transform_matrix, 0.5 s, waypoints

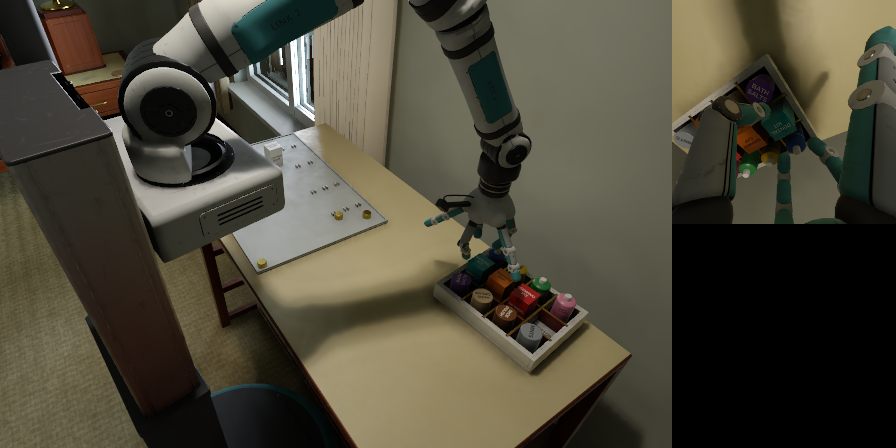R 575 -219 130, 1 0 -100, 100 5 1, 64, tips 0 -40 147, 112 -36 130, 23 33 147, -24 33 147, -113 -37 129. Base. Camera -123 -594 799, 48 60 -64, 78 -62 0
matrix: -0.045 0.999 0.008 0.575 0.999 0.045 0.001 -0.219 0.001 0.008 -1.000 0.130; gripper: 0.064; thumb: 0.000 -0.040 0.147; index: 0.112 -0.036 0.130; middle: 0.023 0.033 0.147; ring: -0.024 0.033 0.147; little: -0.113 -0.037 0.129
base: 0.000 0.000 0.000

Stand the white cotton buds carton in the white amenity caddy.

matrix: -0.394 0.919 0.005 0.555 0.919 0.394 0.004 -0.035 0.001 0.006 -1.000 0.130; index: 0.113 -0.037 0.128; ring: -0.024 0.032 0.147; little: -0.114 -0.037 0.128
